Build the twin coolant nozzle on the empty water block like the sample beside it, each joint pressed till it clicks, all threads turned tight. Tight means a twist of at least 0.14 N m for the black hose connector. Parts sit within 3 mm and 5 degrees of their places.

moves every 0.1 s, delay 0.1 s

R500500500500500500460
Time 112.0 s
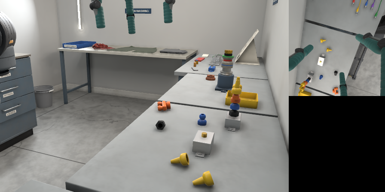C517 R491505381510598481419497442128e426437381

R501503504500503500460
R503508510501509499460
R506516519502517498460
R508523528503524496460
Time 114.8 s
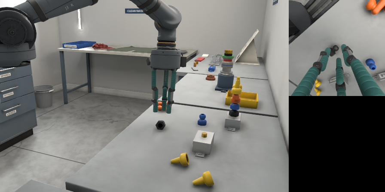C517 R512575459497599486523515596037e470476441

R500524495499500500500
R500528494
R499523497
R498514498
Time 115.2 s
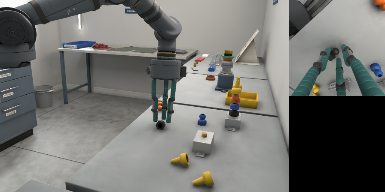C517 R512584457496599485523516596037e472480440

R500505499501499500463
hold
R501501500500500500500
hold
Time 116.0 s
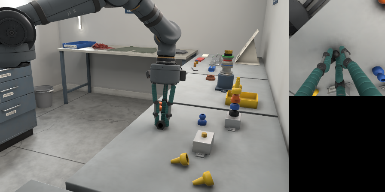C517 R512586457496599485523515596024e473482440

hold
hold
hold
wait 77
R500488500
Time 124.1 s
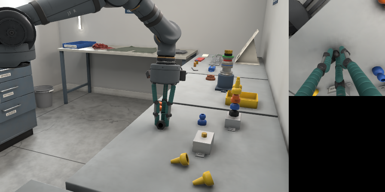C517 R512586457496599485523515596023e473482440

R500476499
R500472496498496500500
R500477491495490502500
R501488480490478505500
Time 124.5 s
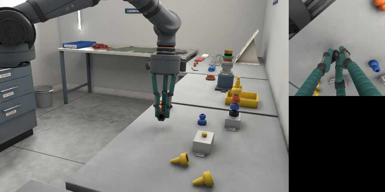C517 R512577455497599484518517597023e471477439

R503498468485465508500
R504503462482458511500
R506504461480455514500
R507504462479455517500
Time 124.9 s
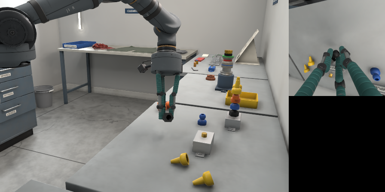C517 R514576442499592462465536587023e471479441

R509502463478456519500
R510499466478457521500
R511496470477459523500
R512494473476460526500
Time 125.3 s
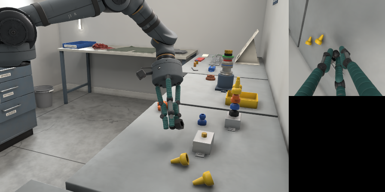C517 R517576427507577437413536534023e472485445

R513492476475462527500
R515491479474464529500
R515490483473466530500
R516489488473468530500
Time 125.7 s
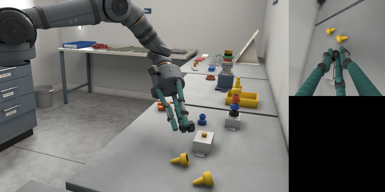C517 R523572417520556419404496474023e472492449

R516488492472469531500
R517488496470471532500
R517488500469473532500
R517489504467475532500
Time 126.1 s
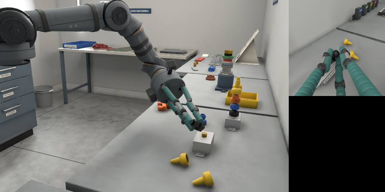C517 R531567414537533413437440451023e471499453

R516492508466477532500
R515496512466479530500
R513501513468482528500
R508509510477488519500
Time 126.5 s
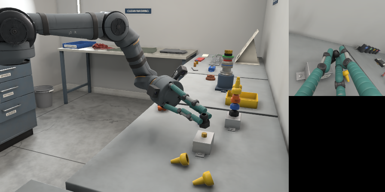C517 R537564418555511417489403479023e470507457

R505514507487493511500
R503510504494496505500
R501504501
hold
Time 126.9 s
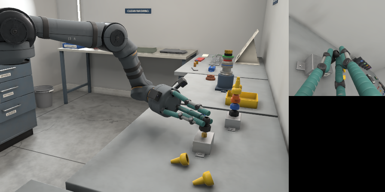C517 R540568420562505422505400497023e469515458

R499500499
hold
hold
hold
hold
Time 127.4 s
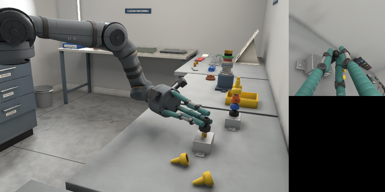C517 R539568420562505422505400497023e469515458

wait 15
R501505500500500499500
R501509501500500498500
R500510501499500498500
R499508500
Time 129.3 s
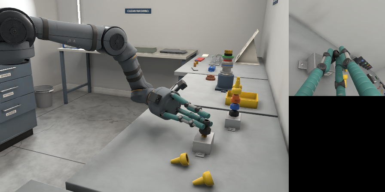C517 R540570420562504421503400497023e468518458

R500505499
hold
hold
hold
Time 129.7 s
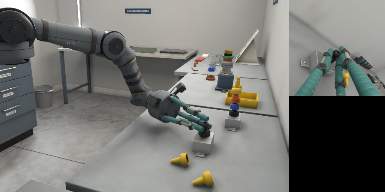C517 R539572421562503421502400498022e468522458

hold
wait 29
R501500499500500500510
hold
hold
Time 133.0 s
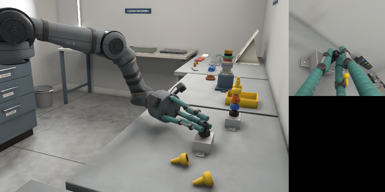C517 R539572421562503421502400497026e468521458

hold
R500501500
R493499508
R485497519501500501504
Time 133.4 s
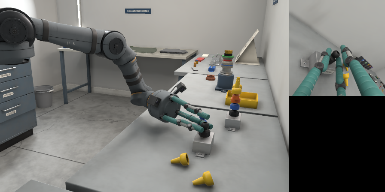C517 R539572421562503421502400497032e468521458

R483495523506500500500
R487493518513501499500
R496493504526504500500
R503493495538507500500
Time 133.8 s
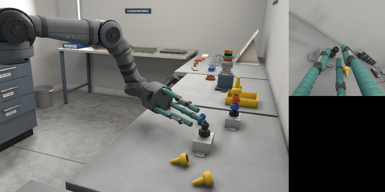C517 R533570429561514422501401483036e464513464

R505493490544511500500
R506492490547516501500e508426449
R507492491545519503500e508441442
R508492491541520505500
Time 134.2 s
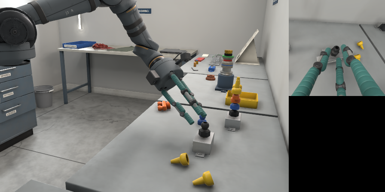C517 R535566425548561437492432427036e468481450

R507492493536521506500
R507491494533522507500
R507492494531523509500
R508494492530524512500
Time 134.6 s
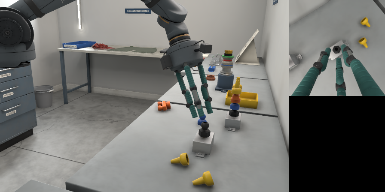C517 R538563422525591466468475409036e471468429

R507502493527523513500
R505512495524521513500
R502522498515513509500
R501527499506505504500
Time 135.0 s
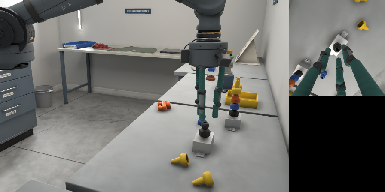C517 R540565419502600497442499419036e481476412

R500521500
hold
R500501499
hold
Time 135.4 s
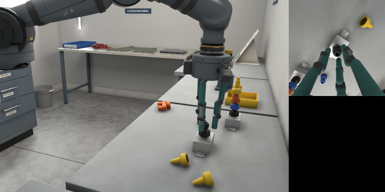C517 R540572419500600500440500420036e484482410

hold
hold
R499500499500500500476
hold
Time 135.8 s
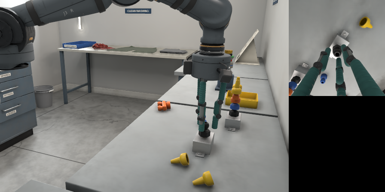C517 R540572419500600500440500420036e484482410

hold
hold
hold
hold
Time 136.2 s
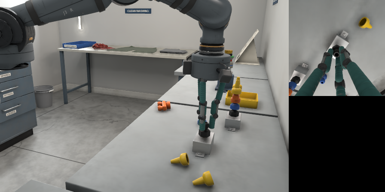C517 R540572419500600500440500420021e484482409

hold
hold
R501500500500501500500
R501500500500518500500
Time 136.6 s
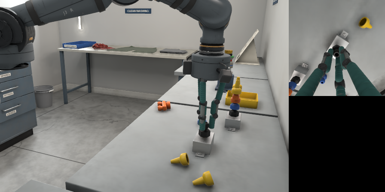C517 R540572419500600500440500420020e484482410

R501500500500539500500
R501500500500550500500
R501500500500552499500
R501500500500553499500
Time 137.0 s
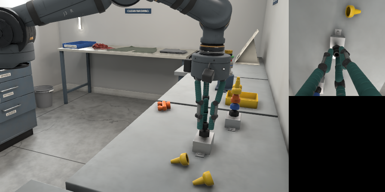C517 R540572419500600500406500466020e484482411

R501500500500553500500
R501500500500553500500
R501500500500553500500
R501500500500553500500
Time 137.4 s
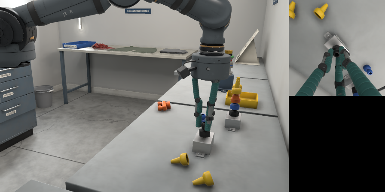C517 R540572419500600500410500543020e484483412

R501500500500554499500
R501500500500553499500
R501500500500553500500
R501500499500553500500
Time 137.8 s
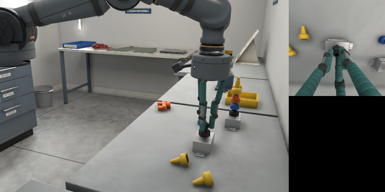C517 R540572419500600500468500595020e483485414

R500500499500554499500
R500500500500553499500
R500500500500553500500
R500500500500553500500
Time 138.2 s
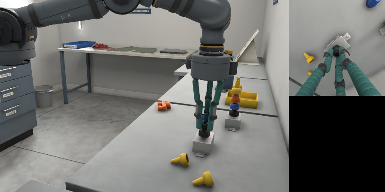C517 R540572419500600500546500589020e482487415

R500500500500553500500
R500500500500554500500
R500500500500553500500
R500500500500553500500
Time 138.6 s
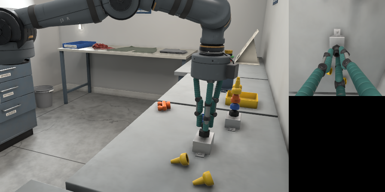C517 R540572419500600500596500529020e482490416

R500500500500554500500
R500500500500553500500
R500500500500552500500e500512502
R500500500500554500500
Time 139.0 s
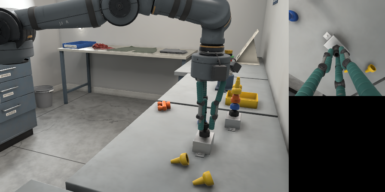C517 R540572419500600500588500452020e481494417

R500500500500553500500
R500500500500553500500
R500500500500552500500
R500500500500535500500
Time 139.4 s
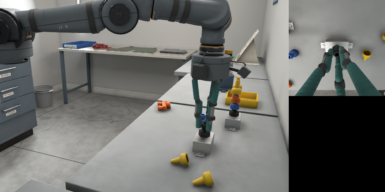C517 R540572419500600500527500404020e481498418

R500500500500514500500
R500500500500503500500
hold
R500500500500500500511
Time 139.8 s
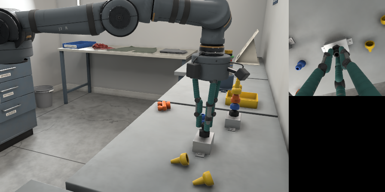C517 R540572419500600500505500400020e481500418

hold
hold
hold
R500500500500498500500
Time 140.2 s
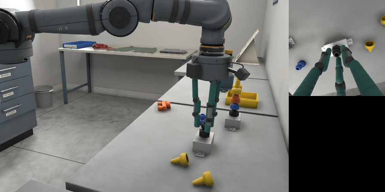C517 R540572419500600500505500400032e481500418

R500500500500482500500
R500500500500461500500e499496500
R500500500500449500500
R500500500500447500500
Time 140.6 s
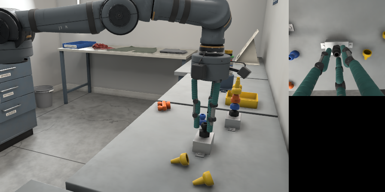C517 R540572419500600500542500409031e481499418

R500500500500446500500
R500500500500447500500
R501499500500447500500
R501500500500447500500
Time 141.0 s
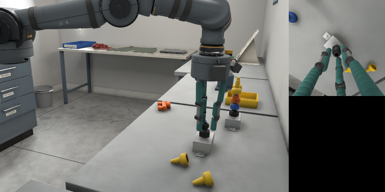C517 R540572419500600500595500467031e481494417

R500500499500446500500
R500500500500447500500
R500499500500447500500
R500500500500447500500
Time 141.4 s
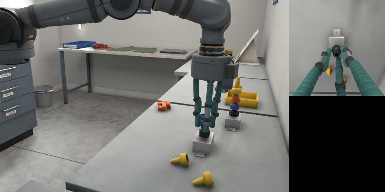C517 R540572419500600499589500546031e482490416

R500500500501446500500
R500500500500447500500
R500499500500447500500
R499500501500447501500
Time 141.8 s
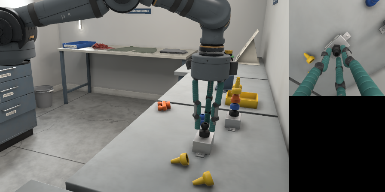C517 R540572419501600500529500596032e482486415

R500500499500447500500
R500500499500446500500
R500500500500446500500
R500500501500447500500
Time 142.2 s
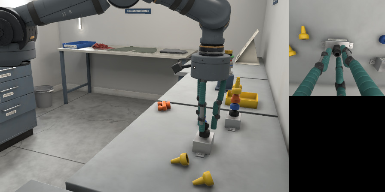C517 R540572419500600500451501587031e483483413

R500500500500447500500
R500500500500447501500
R500500500500446501500
R500500500500446500500
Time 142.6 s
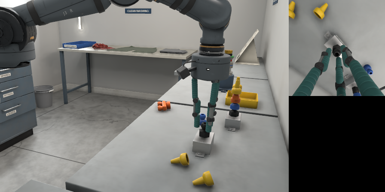C517 R540572419500600500403500525031e484482412

R500500500500447500500
R499500500500447500500
R500500500500447500500
R500500500500448500500
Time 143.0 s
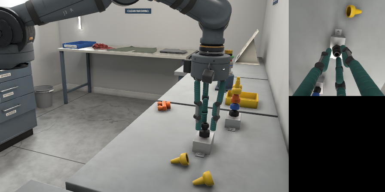C517 R540572419500600500415500447031e484482410

R500500500500465500500
R500500500500486500500
hold
R500500500500500500481
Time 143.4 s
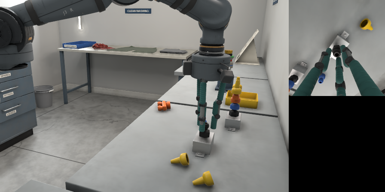C517 R540572419500600500444500417031e484482409

hold
hold
hold
hold
